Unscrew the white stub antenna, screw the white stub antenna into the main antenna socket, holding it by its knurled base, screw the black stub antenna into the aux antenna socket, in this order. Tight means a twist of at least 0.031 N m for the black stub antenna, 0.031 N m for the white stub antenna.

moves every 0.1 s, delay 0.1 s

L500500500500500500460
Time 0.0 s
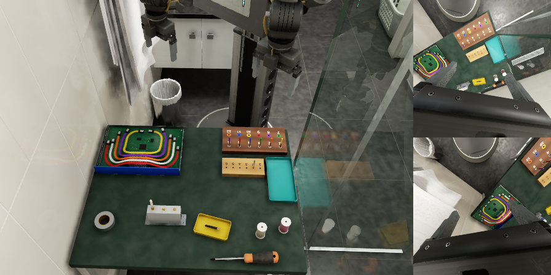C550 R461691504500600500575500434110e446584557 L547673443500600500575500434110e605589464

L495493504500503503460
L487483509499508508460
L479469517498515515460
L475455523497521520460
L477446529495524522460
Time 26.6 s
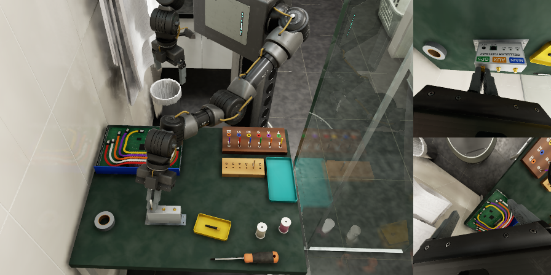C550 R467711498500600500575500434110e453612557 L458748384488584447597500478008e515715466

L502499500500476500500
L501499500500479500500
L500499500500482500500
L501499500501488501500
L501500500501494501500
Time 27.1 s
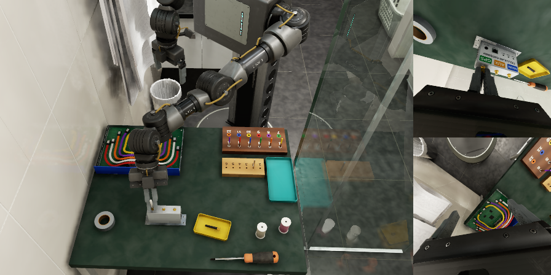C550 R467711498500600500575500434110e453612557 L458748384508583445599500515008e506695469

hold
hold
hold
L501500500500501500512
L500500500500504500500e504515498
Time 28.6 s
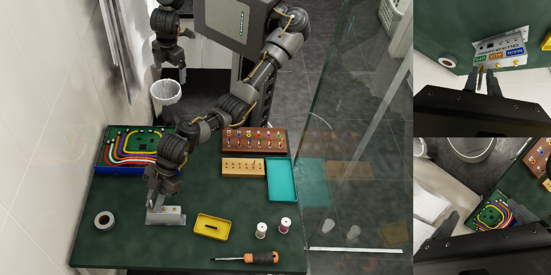C550 R467711498500600500575500434110e453612557 L457747384461584462570500429020e521724466

L498499503500538500500
L499499504500536500500
L500500502500532500500
L500501499500527501500
L501500499500518501500
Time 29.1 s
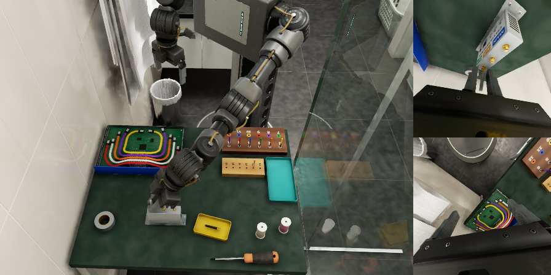C550 R467711498500600500575500434110e453612557 L456748385446584492514500401020e525707455

L501499500500508500500
L501500500
hold
hold
L500500500501498500480
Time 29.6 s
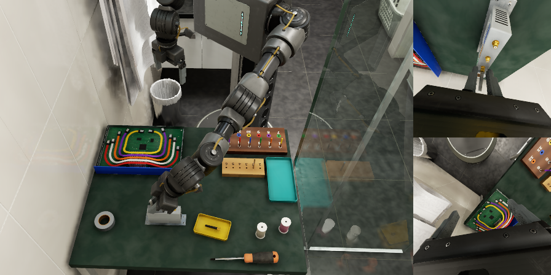C550 R467711498500600500575500434110e453612557 L457748385445584498502500400020e527702452

L500500500501496500500
L500500500500491500500
L500499500499485500500
L500499500500479500500
L499499500500476500500
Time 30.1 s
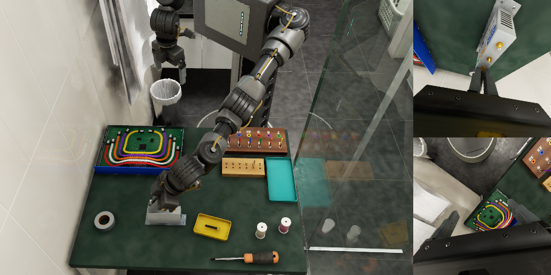C550 R467711498500600500575500434110e453612557 L457748385446584490518500402008e523714459

L499499500500474500500
L499499500500473501500
L500499500500472501500
L500500499500471501500
L501500499500470501500
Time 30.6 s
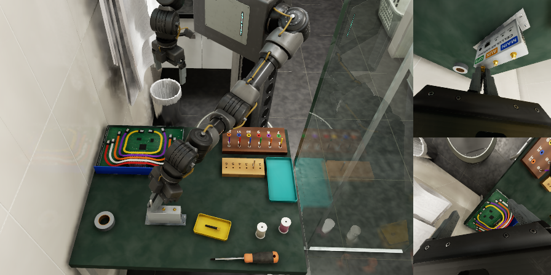C550 R467711498500600500575500434110e453612557 L457747385458584466562499421008e522724466

L501500499500470501500
L502500499501470501500e494492500
L502500499501471501500
L501499499501471501500
L501499499500472501500
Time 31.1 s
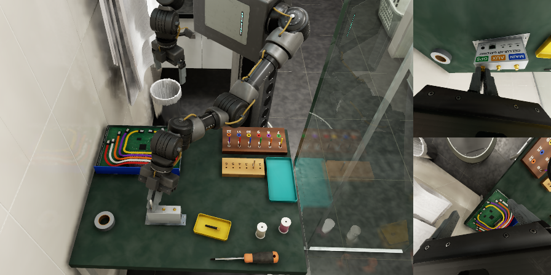C550 R467711498500600500575500434110e453612557 L457747384480584449593499463008e518720466

L502499499500473501500
L502499499500475501500
L501499500500478500500
L501500500500481500500e481459506
L501500500500489500500
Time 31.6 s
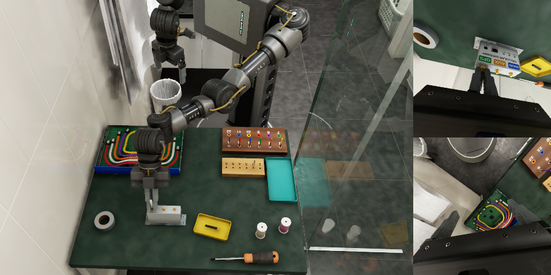C550 R467711498500600500575500434110e453612557 L458747384506584445600500510008e508701468

hold
hold
hold
hold
L500500500500501500512
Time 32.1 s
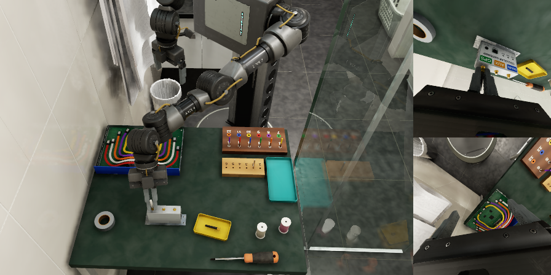C550 R467711498500600500575500434110e453612557 L458747384507584446599500513008e507699468

L500500500500503500500
L500499500500511500500
L501499499500521500500
L501500499500528500500
L501500499500532500500
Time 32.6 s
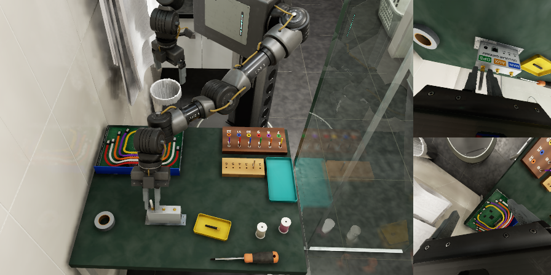C550 R467711498500600500575500434110e453612557 L458747384493584446599500487020e514713467

L499499500500535500500
L499500500500537500500
L498500501500538501500
L498500502500538501500
L497500503500538501500
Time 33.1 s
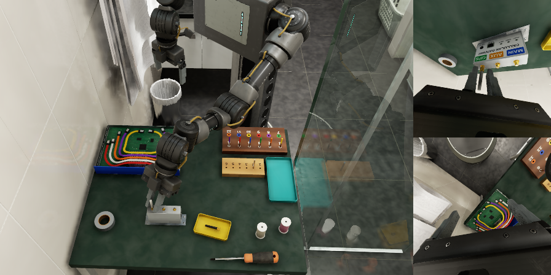C550 R467711498500600500575500434110e453612557 L457747385459584464565500424020e520724466

L497499502500537500500
L498499503500536500500
L500499503500534500500
L501500501500530501500
L501500499500524501500
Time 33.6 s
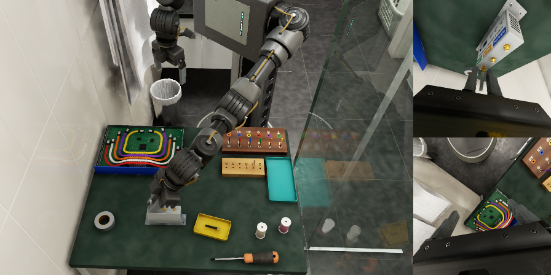C550 R467711498500600500575500434110e453612557 L457747385446584491516500401020e523711457

L501500499500514500500
L501500500500506500500
hold
L500499500
hold
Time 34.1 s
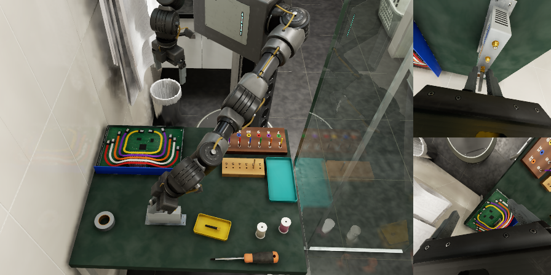C550 R467711498500600500575500434110e453612557 L457747385445584499502500400020e527703452

hold
L500500500500498500480
L500500500500496500500
L500500500500491500500
L500500500500485500500
L500500500500479500500
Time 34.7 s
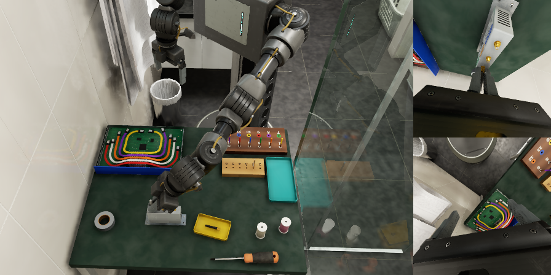C550 R467711498500600500575500434110e453612557 L457747385446584494511500401008e524711457

L499499500500476500500
L499499500500474500500
L499499500501473501500
L500500500501472501500
L500500500500471501500
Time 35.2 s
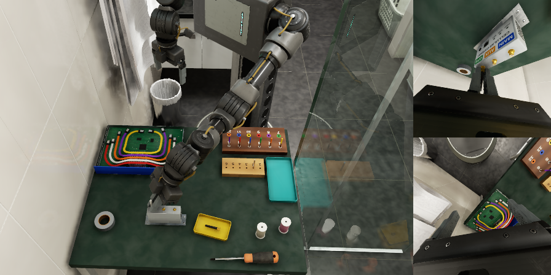C550 R467711498500600500575500434110e453612557 L457747385454584471553500415008e521723465

L501500499500470501500
L501500499501470501500
L502500499501470501500
L502500499500471501500
L502500499501471501500
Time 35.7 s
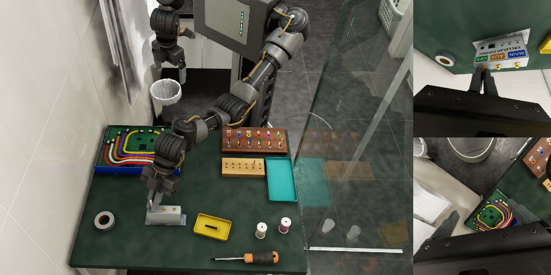C550 R467711498500600500575500434110e453612557 L457747384478584450591499458008e520722466

L502500499501472501500
L502499499500473500500
L502499500500475500500
L501499500500477501500
L500500500500481501500
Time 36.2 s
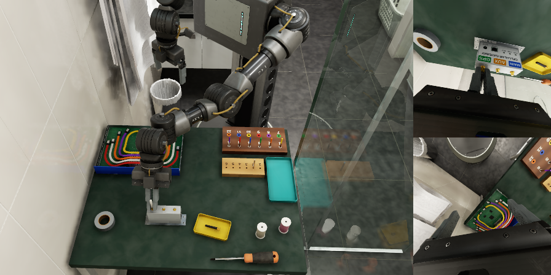C550 R467711498500600500575500434110e453612557 L458747384500584445600500500008e510706467

L500500500500489500500
hold
L501500500501499500500
hold
hold
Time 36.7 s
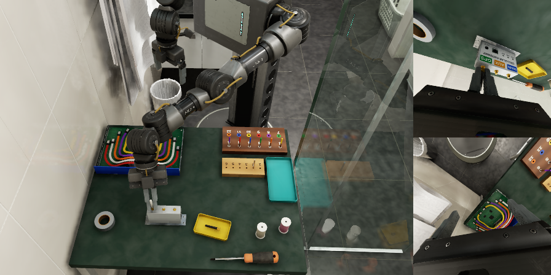C550 R467711498500600500575500434110e453612557 L458747384507584446599500514008e507697468

L500500500500501500512
L500500500500504500500
L500500500500512500500
L501500500500521500500
L501499499500528500500
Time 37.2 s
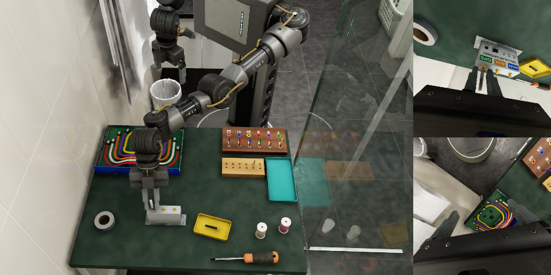C550 R467711498500600500575500434110e453612557 L458747384498584445600500497020e510708468

L501499499500532500500
L500500500500535500500
L499500500500537500500
L497500501500537500500
L497500502500538501500
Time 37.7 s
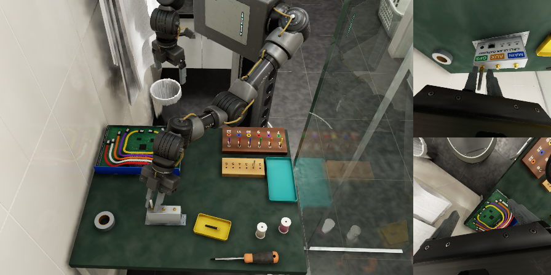C550 R467711498500600500575500434110e453612557 L457747384467584457580500439020e520723467

L497501503500538501500
L498500503500538501500
L498499503500536500500
L499498503500534500500
L500499501500530500500
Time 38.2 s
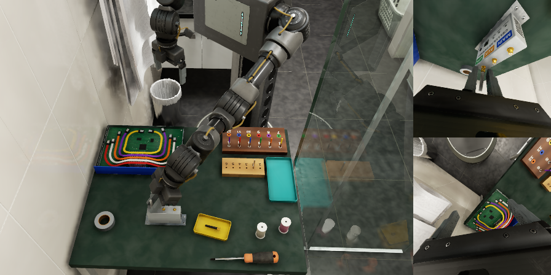C550 R467711498500600500575500434110e453612557 L456747385447584486526500403020e521715461

L502501499500524501500
L502500499500514501500
hold
hold
L500500500
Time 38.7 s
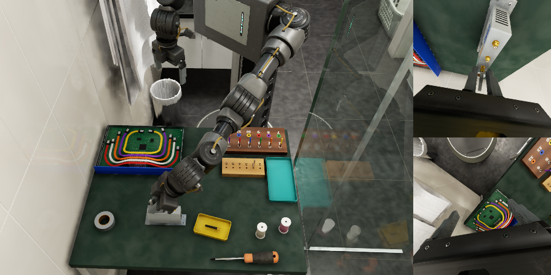C550 R467711498500600500575500434110e453612557 L457747385445583498503500400020e526704453

hold
L500500500500500500480
L500500500500499500500
L500500500500494499500
L500500500500487499500
L500500500500482500500
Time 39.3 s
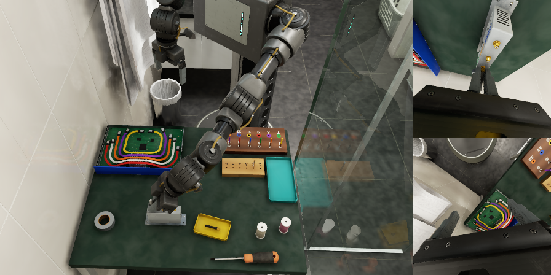C550 R467711498500600500575500434110e453612557 L457747385446584495509500400008e524709456

L500500500500478501500
L499500500500475501500
L499500500501474500500
L499500500501472500500
L500500500500471501500
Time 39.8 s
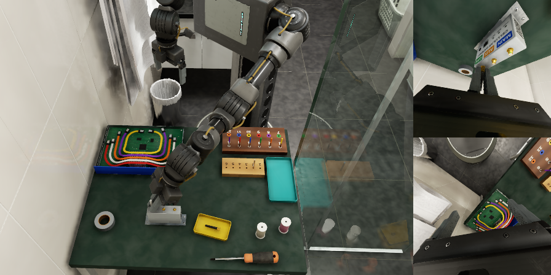C550 R467711498500600500575500434110e453612557 L457747385453584473549500413008e520722465

L500500500500471501500
L501500499501471501500
L501500499501470501500
L502500499500470501500
L502500499500471501500
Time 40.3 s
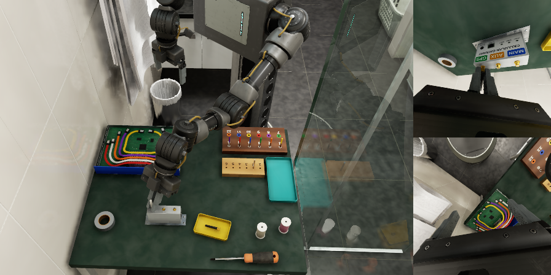C550 R467711498500600500575500434110e453612557 L457747384473584453586499450008e519722466

L502500499501472501500
L502500499500472501500
L502499500500474501500
L501500500500476500500
L500500500501479500500
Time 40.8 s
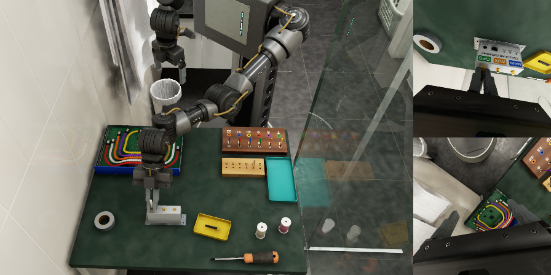C550 R467711498500600500575500434110e453612557 L458747384498584445600500496008e510706468

L500500501500485500500
hold
L500500500501498500500
hold
hold
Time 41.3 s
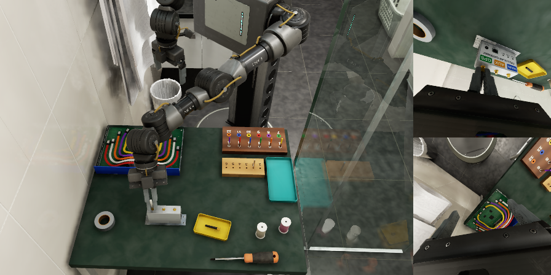C550 R467711498500600500575500434110e453612557 L458747384508584446599500514008e506696469

hold
L500500500500501500512e504510498
L500500500500504500500
L500500500500512501500
L501500500500521501500
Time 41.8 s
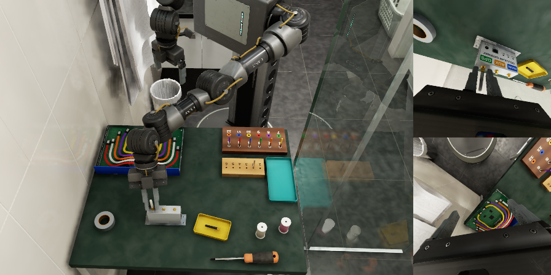C550 R467711498500600500575500434110e453612557 L458747384505584446600500509020e509703468

L501500500500528500500
L501499499500532500500
L499499499500535500500
L499500500499537500500
L498500501499538500500
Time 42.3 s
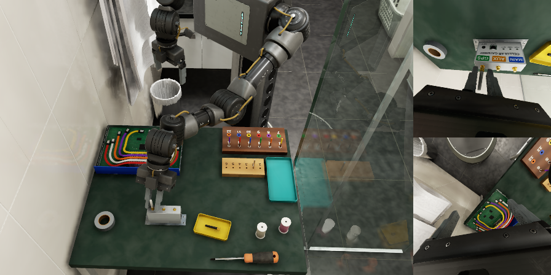C550 R467711498500600500575500434110e453612557 L457747384476584451590500457020e520722466

L498501502500538501500
L497500502500537501500
L497499503500537500500
L498499503500536500500
L500499503500534500500
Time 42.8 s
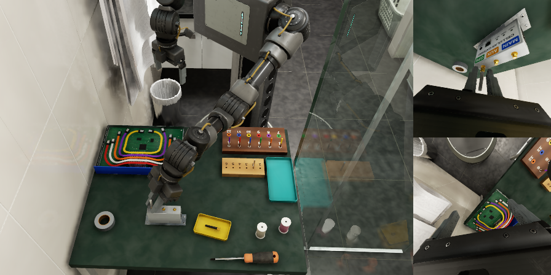C550 R467711498500600500575500434110e453612557 L456747385451584476543500410020e521718463

L501500501500530500500
L501500499500525501500
L501500499501515501500
hold
hold
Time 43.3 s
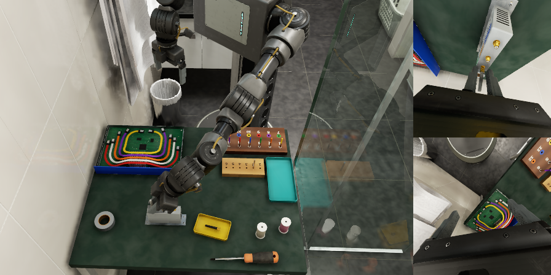C550 R467711498500600500575500434110e453612557 L457748385445583499503500400020e527702452

hold
hold
L500500500500499500480
L500500500500496500500
L500500501500491499500
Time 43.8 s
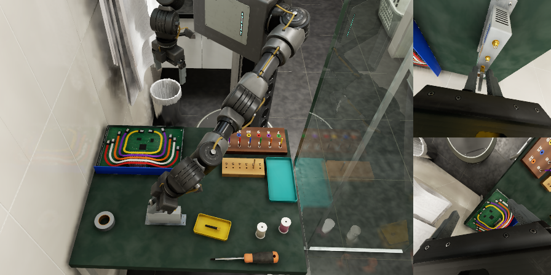C550 R467711498500600500575500434110e453612557 L457747385445584498505501400008e526704453

L500500500500485499500
L500500500500479500500
L499499500500476500500
L499499500500474500500
L499500500500473501500
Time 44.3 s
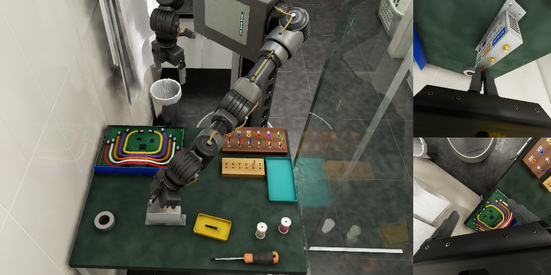C550 R467711498500600500575500434110e453612557 L457747385450584481536500407008e521719463

L500500500500472501500
L500500500500471501500
L501500500500470501500
L501500499500470501500
L501500499501470501500
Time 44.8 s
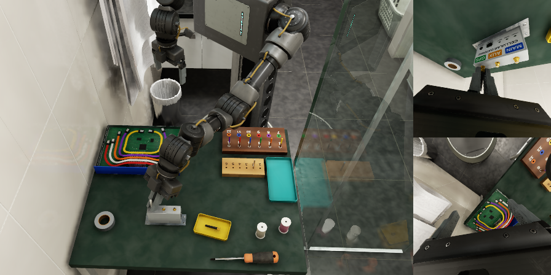C550 R467711498500600500575500434110e453612557 L457747384466584457577499436008e521724466

L502500499501470501500
L501500499500472501500
L501500500500472501500
L502499500500473501500
L502499500501475501500
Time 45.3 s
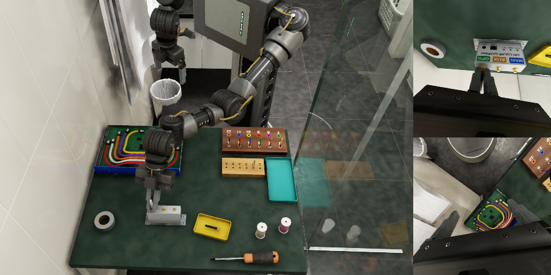C550 R467711498500600500575500434110e453612557 L458747384491584446598499482008e514714466

L501500500500477501500
L500500501500481500500
L500500501500489500500
hold
L500500501501499500500
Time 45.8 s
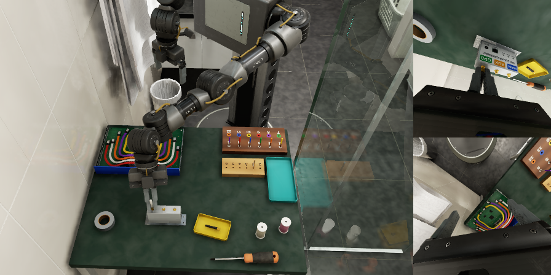C550 R467711498500600500575500434110e453612557 L458747384507583445599500513008e507698469

hold
hold
hold
L500500500500501500512
L500500500500504500500
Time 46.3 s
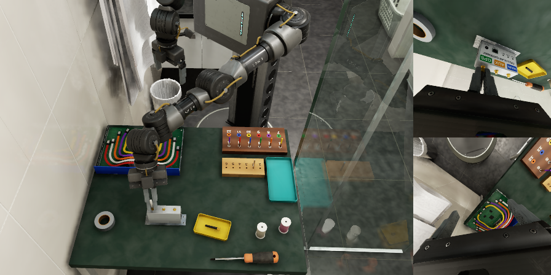C550 R467711498500600500575500434110e453612557 L458747384508584446599500513008e507697469

L500500500500512500500e512532496
L501500500501520500500
L501500499501527501500
L501499498500532501500
L500499499499535500500
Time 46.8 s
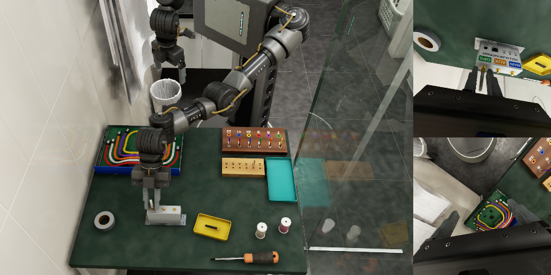C550 R467711498500600500575500434110e453612557 L457747384490584447598500481020e516717466

L499500501499537500500
L498500501500538500500
L498501502500538500500
L497500502500538500500
L497499503500537501500
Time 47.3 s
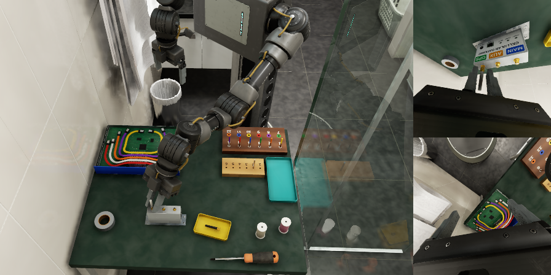C550 R467711498500600500575500434110e453612557 L457747385459584464565500424020e520723466

L498499503500536501500
L500499503500534500500
L501500501500530500500
L501500499501524500500
L501500499501514500500
